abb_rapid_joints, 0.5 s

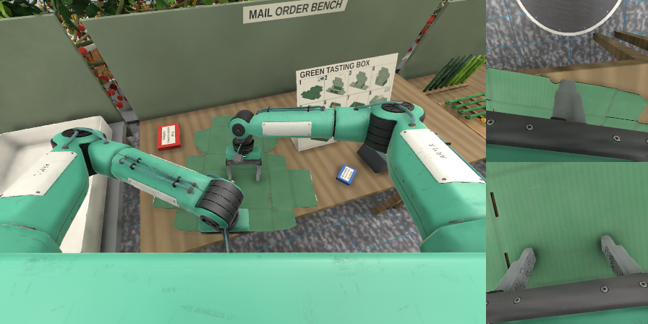R joints 75 16 -100 88 94 -82 71, 490 -4 18, -33 -2 -94, -1 100 -1, 90. L joints 66 22 -97 138 63 -96 116, 276 42 79, 1 0 -100, -1 100 0, 0. Torso joints 637. Base. Head 0 55. Camera 125 -1 637, 57 0 -82, 0 -100 0
T_ROB_R: MoveAbsJ [75.2,15.8,-100.5,87.7,94.4,-81.9,70.8], vmax, fine, tool0;
T_ROB_R: g_MoveTo 89.6;
T_ROB_L: MoveAbsJ [66.2,22.4,-97.4,137.6,62.7,-95.6,116.1], vmax, fine, tool0;
T_ROB_L: g_MoveTo 0.0;
Set_torso [637.3];
Set_base [0.0,0.0,0.0];
Set_head [0.0,55.0];

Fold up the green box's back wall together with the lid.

T_ROB_R: MoveAbsJ [75.2,16.2,-100.9,86.1,93.7,-83.4,69.4], vmax, fine, tool0;
T_ROB_R: g_MoveTo 90.0;
T_ROB_L: MoveAbsJ [66.2,22.5,-97.5,137.4,62.6,-95.4,115.8], vmax, fine, tool0;
T_ROB_L: g_MoveTo 0.5;
Set_base [0.0,-0.1,0.0];
